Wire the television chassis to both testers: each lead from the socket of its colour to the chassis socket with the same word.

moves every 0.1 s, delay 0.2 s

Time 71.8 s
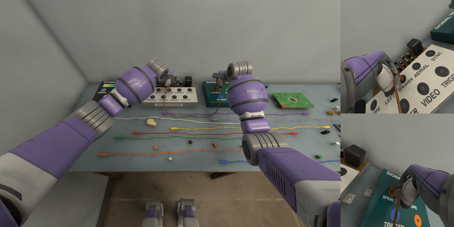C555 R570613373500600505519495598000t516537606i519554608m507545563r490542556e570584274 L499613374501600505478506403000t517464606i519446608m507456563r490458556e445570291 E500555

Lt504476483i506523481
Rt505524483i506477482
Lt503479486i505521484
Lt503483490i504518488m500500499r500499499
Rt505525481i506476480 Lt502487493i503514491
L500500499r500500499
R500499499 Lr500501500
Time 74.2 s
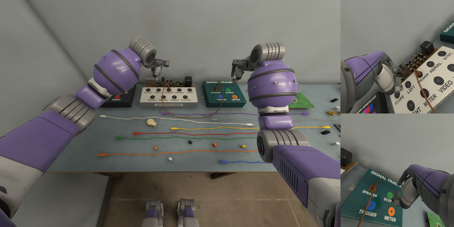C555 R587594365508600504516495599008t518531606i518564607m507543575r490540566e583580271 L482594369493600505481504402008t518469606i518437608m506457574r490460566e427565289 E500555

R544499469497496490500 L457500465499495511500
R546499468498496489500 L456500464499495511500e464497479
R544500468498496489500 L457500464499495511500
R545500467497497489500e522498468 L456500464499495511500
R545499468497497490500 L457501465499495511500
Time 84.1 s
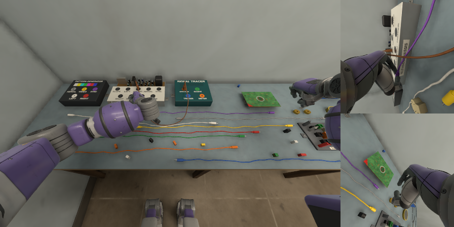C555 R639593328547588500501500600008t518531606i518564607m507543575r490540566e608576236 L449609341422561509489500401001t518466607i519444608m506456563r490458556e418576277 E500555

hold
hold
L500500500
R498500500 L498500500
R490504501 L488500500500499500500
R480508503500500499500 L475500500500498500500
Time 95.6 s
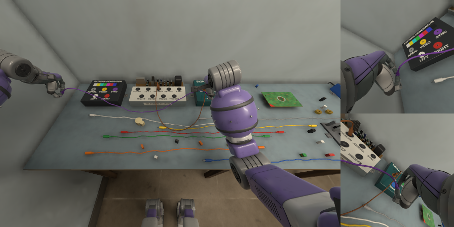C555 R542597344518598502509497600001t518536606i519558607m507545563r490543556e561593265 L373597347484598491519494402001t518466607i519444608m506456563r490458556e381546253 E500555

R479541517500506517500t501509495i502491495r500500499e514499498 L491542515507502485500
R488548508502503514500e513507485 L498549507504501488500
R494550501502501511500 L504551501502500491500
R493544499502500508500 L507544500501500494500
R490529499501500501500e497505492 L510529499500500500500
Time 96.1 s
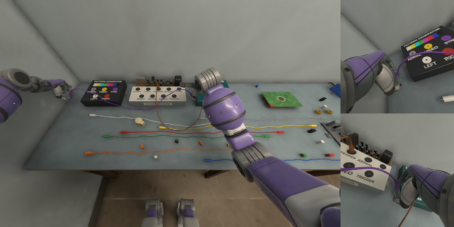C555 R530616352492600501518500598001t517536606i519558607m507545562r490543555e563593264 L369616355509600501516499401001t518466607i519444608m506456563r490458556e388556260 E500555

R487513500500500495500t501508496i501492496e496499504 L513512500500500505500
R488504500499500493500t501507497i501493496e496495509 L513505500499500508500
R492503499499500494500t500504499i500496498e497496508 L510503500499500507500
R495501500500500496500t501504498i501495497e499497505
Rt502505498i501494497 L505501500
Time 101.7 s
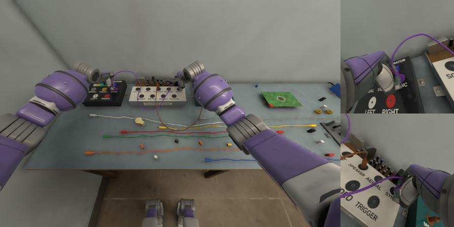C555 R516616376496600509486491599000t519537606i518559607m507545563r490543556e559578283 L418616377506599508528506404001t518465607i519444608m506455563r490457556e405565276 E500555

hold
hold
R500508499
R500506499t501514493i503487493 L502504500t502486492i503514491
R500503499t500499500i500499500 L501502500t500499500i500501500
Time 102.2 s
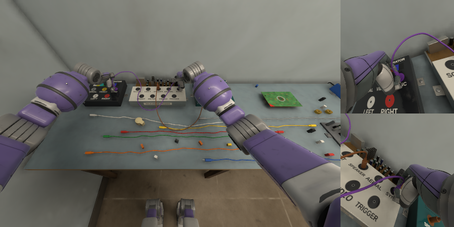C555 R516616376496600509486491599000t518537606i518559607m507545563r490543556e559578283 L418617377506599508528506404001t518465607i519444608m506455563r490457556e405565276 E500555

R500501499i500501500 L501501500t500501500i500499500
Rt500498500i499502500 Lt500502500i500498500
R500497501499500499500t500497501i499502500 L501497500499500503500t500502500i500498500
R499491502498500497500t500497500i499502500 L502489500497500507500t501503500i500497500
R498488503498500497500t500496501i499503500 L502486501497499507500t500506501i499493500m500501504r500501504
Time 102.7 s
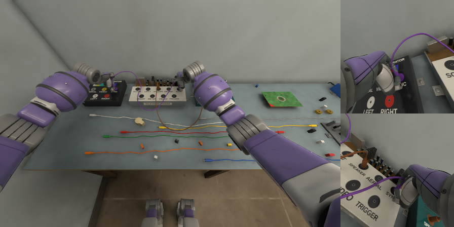C555 R516615375496600507486492599004t518535606i518561608m507545563r490543556e559578283 L418616376505600507527506404004t517467607i518441608m506455563r490457556e405565276 E500555

Rt500497500m500499504r500499503 Lt500503500m500502507r500502506
R500499500i500502500m500500506r500499505 L500499499i499497500m500502507r500503507
Rm500500506r500499505 Lt500499499m500501507r500501505
Rt500499500m499500506r500499505 Lr500501504
Rt499505500i500495500m499499506r500498506 Lt500494500i501505500m500499504r500500503
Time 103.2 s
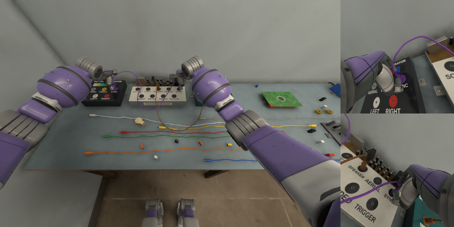C555 R515612376499600505486495599009t518531607i518564608m507545568r490542561e558576285 L419613376499600505528505404010t518471607i517436608m506457571r490460563e406563278 E500555

R501499500 L500501501t500495500
R502499501 L500501501500501500500i501506500
R501500501t500502500i501495500m500500501 Li501506500
Ri500495500 Lt500499500i501506500
Rt500496500i500495500 Lt500499500i500506500
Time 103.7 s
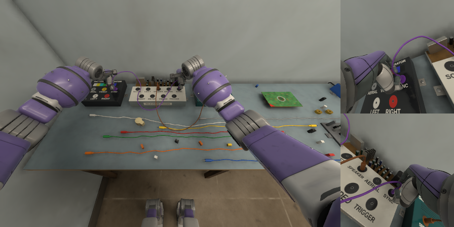C555 R516612376499600505486495599001t517536607i518559608m506543574r490540566e558576285 L419613376499600505527505404002t518466607i519442608m506456574r490460566e406563278 E500555

Ri500495500 Lt500497500i500505499
R500502500t500497500 L499502500t500497500i500500499
R501504499t501504498i501497498m500500499r500500499 L499504499t500496497i501506496m500500499
R501507499t501506498i501497498m500500498r500501498 L499506499t501487492i503514491m500500497r500500497
R501510498 L499508498t503480486i505522484
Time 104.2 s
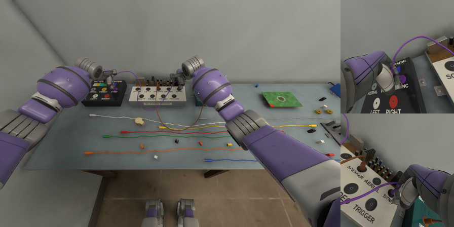C555 R516612376499600506486494599000t517534606i519554608m506543574r490540566e558576285 L418613377499600505527505404000t518464606i519446608m506456574r490460566e406563278 E500555

R501512498m500500498r500501498 L499510498t503477484i505523482m500500497r500500497
R501514498i500497499r500500498 L499512497m500500497r500500497
R502515498t500504499i500496499m500500498 L499513497i505523483m500500497
R502516498498500499500 L499514497m500500497r500500497
R502516498t501505499i501494499r500500499 L499515497m500500497r500499497
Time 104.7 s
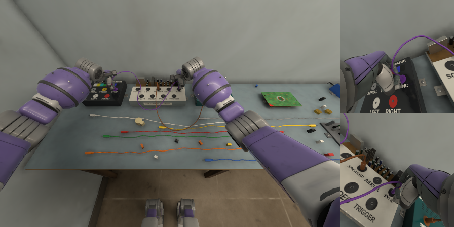C555 R516613377498600507486493599000t517536604i519555606m506543571r490541563e558576285 L418614377499600506527506404000t518464606i519445608m506456569r490460561e406564278 E500555

R501516498 L499516497
Rt501506498i501493498m500500499r500500499 Lm500500497r500499497
R501513498
Rt501507498i501491497r500500499 Lm500500497r500499498
hold
R501510498t502508497i502490497m500501499r500501499 L499513498
R501505499 L500507499
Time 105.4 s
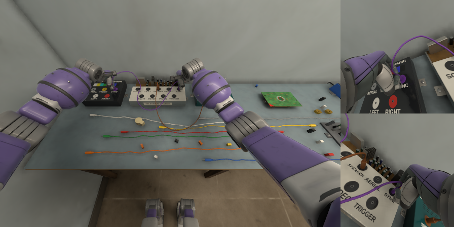C555 R516614377498600507485493599000t517536604i519555606m506543569r490541561e557577285 L418614377499600507527507404000t518464606i519445608m507456564r490458556e406564278 E500555

R500502500t502509497i502489496m500500499 L500503500
R499500500t501510496i500489495m500500499r500500499 L500500500
R499499499t501511495i500488494 L500499500
Rt502512494m500500499 Lt503476483i505524481m500499499r500499499
Rt502513493i503487492m500500499r500500499 Lt503477484i505523482
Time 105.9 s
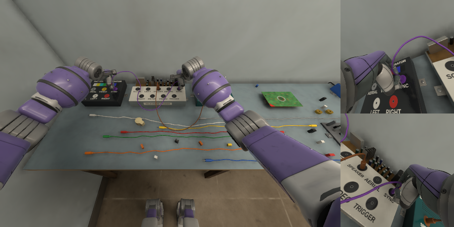C555 R516613376499600505486495599000t517536606i519554607m506544568r490541560e558576285 L418613376499600505527505404000t518464607i519446609m507456563r490458556e406563277 E500555

Rt502514492i503486491 Lt502480488i504519486m500499498
Rt502515492i503485491 L500500499t502484491i504516489m500499498r500499499
Rt502513493i503487492 Lt502486492i503514490m500500499
R500500500t501506497i501495496m500500502r500499503 L499501500t501493495i501505494m500501505r500502504
Rt500498500i499505499m500498504r500499505 Lt500502500i499494498m500502510r500502506
Rt500494501i499509499m500498505r500499506 Lt500505500i499490499m500501508r500503510
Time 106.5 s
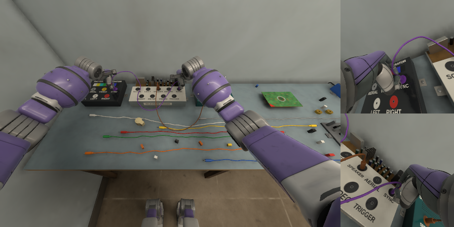C555 R516613376499600505486495599000t517536606i519554608m506544568r490541561e558576285 L418613377499600505527505404000t518464607i519446608m507455564r490458557e406563278 E500555

Rt501493502i499510500 L500500501t500506500i499490500r500502508
Rt500495500i499506501m500500502 Lm500500502r500501505
R506496501t500499499m500501502r500500501 L496498499i500498500m500500502r500500502
R516488502i500499500m500502502 L488493496m500500504e491493496
R522473502i500499500m500501501 L484484494t500499500i500501500e487489494
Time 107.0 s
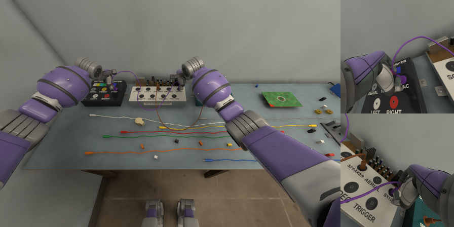C555 R517613376499600505485495599008t518530607i518564608m506542572r490540566e558576285 L418613377499600505527505404009t518470607i518436608m507456571r490460566e406563278 E500555

R521459501500500499500m500501501 L485472495e486486495
R523456493500501496500 L489465493499500502500
R531466481500502491500 L493462488499501505500
R539480472500502488500e534500490 L499468480498502508500
R543491467500502486500 L503480473497503511500
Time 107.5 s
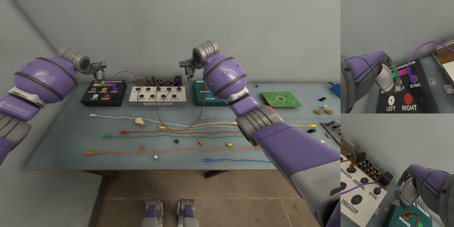C555 R531594372507600506487495599008t517531606i518563608m506544574r490540566e568572286 L411597372494600504526506404007t518469606i518437608m507456574r490460566e399557275 E500555

R545496465499503485500 L506489469497504514500
R543497465499503485500 L507494469497504514500
R544497465500503484500 L507497468497504514500
R544498465500503485500 L507498469496503514500
R544501466499503485500 L508500467496503514500
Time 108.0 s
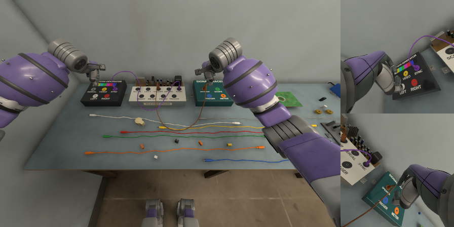C555 R552591356530595506490497599008t517531606i518563608m506544574r490540566e586573276 L413592358473596502519507402007t518469606i518437608m507456574r490460566e392554268 E500555

R544503466499503486500 L509502467496504514500e493496491
R544506466499503486500 L508506465497504514500
R544509465500503487500 L508508464497504514500
R544514466500503488500e534489463 L508513462496503514500
R543517467500502490500 L508516462496503514500
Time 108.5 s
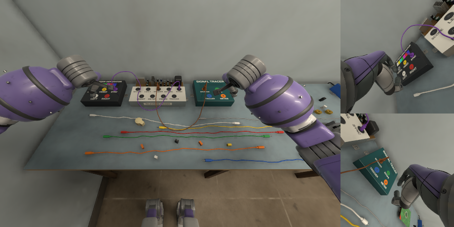C555 R578593336554584503495499600008t517531606i518563608m506544574r490540566e602571260 L416594338448585500510506401007t518469606i518437608m507456574r490460566e388554263 E500555

R542520468499502490500 L508521462497503513500
R541521468499502490500 L508523463497503512500
R541522469500502491500 L507524464497503511500
R543522468500502491500 L507525464497503511500
R543522468500502491500 L507527466498502510500e504513495
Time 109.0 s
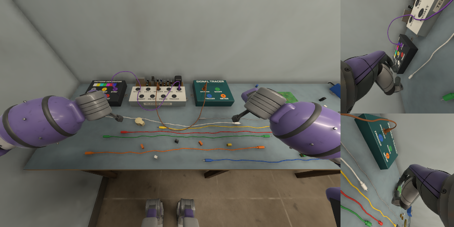C555 R598602321567574501498500600008t517531606i518563608m506544574r490540566e617562241 L419603321432573499504503400007t518469606i518437608m507456574r490460566e388559258 E500555

R541522468500502491500 L506529469498502509500
R538527471500502491500 L505532474498502508500
R531533476500502493500 L503533483498501505500
R522536483500501495500 L502531490499501503500
R511533492 L501525496
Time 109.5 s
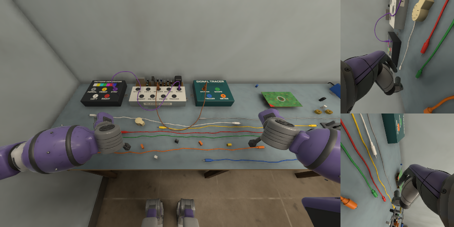C555 R619617304578563499502500600008t517531606i518563608m506544574r490540566e623550229 L421619306422562500500500400007t518469606i518437608m507456574r490460566e391566255 E500555

R503524498 L501516499
hold
hold
L499500500
R500500500
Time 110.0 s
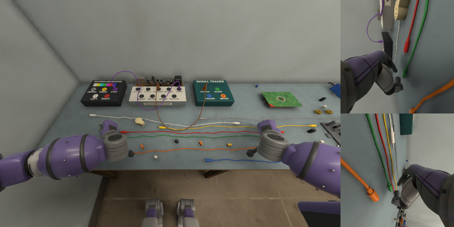C555 R621625303579562499502500600008t517531606i518563608m506544574r490540566e622555228 L421624305421561501499500400007t518469606i518437608m507456574r490460566e393570254 E500555

R500504500e500500503 L500505500
R500512500 L500512500
R500516501 L500517500
R499516500 L500515501
R499511500 L500511500
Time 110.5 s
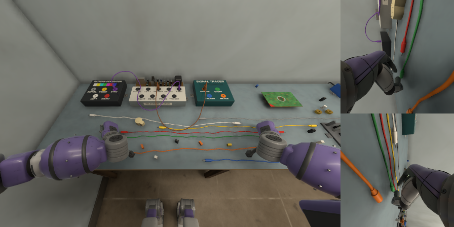C555 R621629303579562499502500600008t517531606i518563608m506544574r490540566e621557229 L421629305421561500499500400007t518469606i518437608m507456574r490460566e394571254 E500555

hold
R500504499499500500500 Lt500501500
hold
Lt501501501
Rt500505500i500496500 Lt501496501i501505501
hold
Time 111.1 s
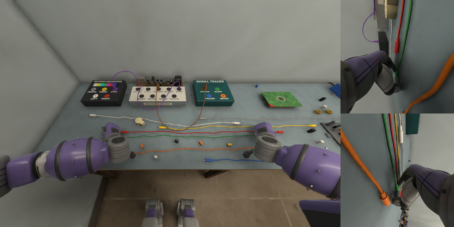C555 R621630304579561499502499600008t517531606i518563607m506544574r490540566e620559229 L421631306421562501500501400007t517469606i518437607m507456574r490460566e394572254 E500555

Rt500504500 L500502500i501505500
Rt500502500i500500501 Lt501497500i501506500
Ri500501500
Rt500501500 Li500506500
Rt500502500 Lt500501499i500503498
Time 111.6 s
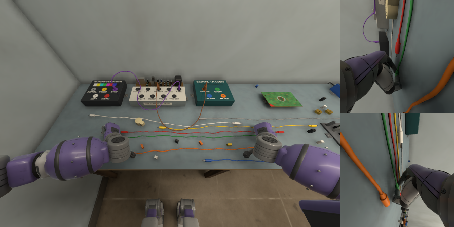C555 R621630304579561499502499600003t517536606i518562608m506544574r490540566e620559229 L421630306421562501500501400002t517465607i518440609m507456574r490460566e394572254 E500555

Lt501497497i501506496m500500497r500500498
Rt500502500 Lt501493495i502508494r500500497
Lm500500497
Lt501492496i502509496m500500497r500500497
Rt500501500 Lm500500497r500500497
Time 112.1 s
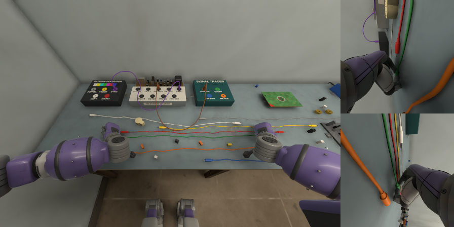C555 R621630304579561499502499600001t517538606i518563607m506544574r490540566e620559229 L421631306421562501500501400001t517465605i518442607m507456571r490460563e394572254 E500555

L501502499499500500500m500500497
Lm500500497r500500497
Rt500499499i500498500
Rt501502497i501495498m500500497r500500498 Li501510495m500500497r500499497
Rt501506495i501492496r500500497
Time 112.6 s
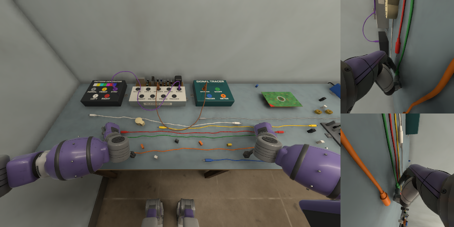C555 R621630304579561499502499600000t517538607i518563607m506544574r490540566e620559229 L421630306421562501500501400001t517465605i519442608m507456567r490460560e394572254 E500555

Ri501491496m500500497 Lm500500497r500499498
Rm500500497r500500497
R499503498m500500497r500500497 L500503499
Rm500500497 Lm500499499r500499499
Rm500500497r500500497
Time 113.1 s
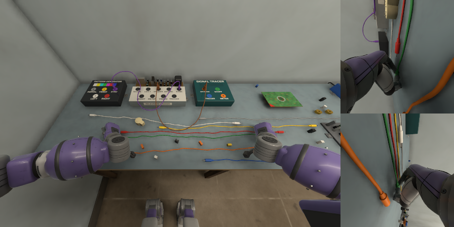C555 R621630304579561499502499600000t518539604i518562607m506544570r490540562e620559229 L421631306421562501500501400001t517465605i518442608m507456563r490458557e394572254 E500555

R499501498m500500497 L500501498
R499498498m500500497r500501497 L500497498
R498489498 L501488499e498494504
R497477499t501506497i501492497m500501497r500501498 L503476500t501493497i501508496r500499500
R496466501 L504466501t501496499i501505498
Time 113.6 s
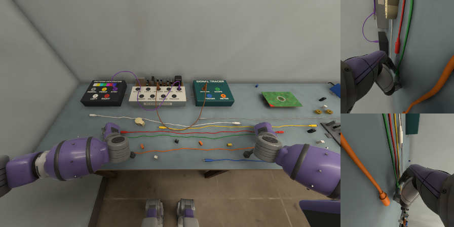C555 R620629303579561498502500600000t518538605i518561607m506544565r490541558e620558228 L421629305421562500500500400001t517465606i518443608m507455563r490457556e394571254 E500555

R496458501 L505459500t501497499i501504498
R497459501t501507496r500501499 L503459501
R499466501 L502467501t500496498
R500474501 L501474502t500495498i501505497e501504495
R500477501 L501477502t500496498i501503498e506522481
